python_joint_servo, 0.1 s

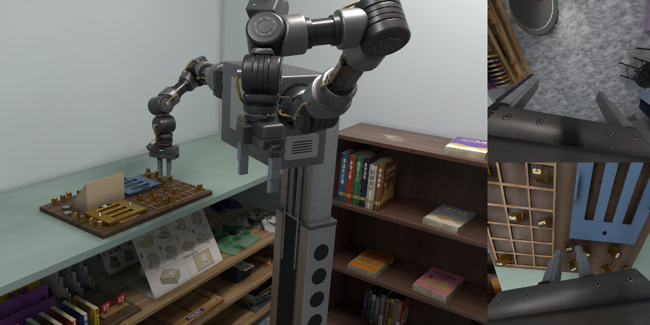R joints 87 103 -121 122 -60 -17 -120, 196 -561 68, 0 0 -100, 69 -72 0, 25. L joints -9 130 13 113 -74 36 126, 382 504 420, 0 0 -100, 0 100 0, 110. Torso joints 839. Base. Camera 888 1362 762, -46 -84 -30, -88 47 4
right.servo_j([1.511, 1.801, -2.110, 2.128, -1.043, -0.291, -2.093])
right.gripper.move(0.025)
left.servo_j([-0.155, 2.265, 0.229, 1.965, -1.291, 0.634, 2.196])
left.gripper.move(0.110)
torso.move(0.839)
base.move(0.000, 0.000, 0.000)

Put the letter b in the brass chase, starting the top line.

right.servo_j([1.492, 1.773, -2.166, 2.096, -0.964, -0.305, -2.114])
left.servo_j([-0.153, 2.265, 0.229, 1.966, -1.292, 0.634, 2.196])
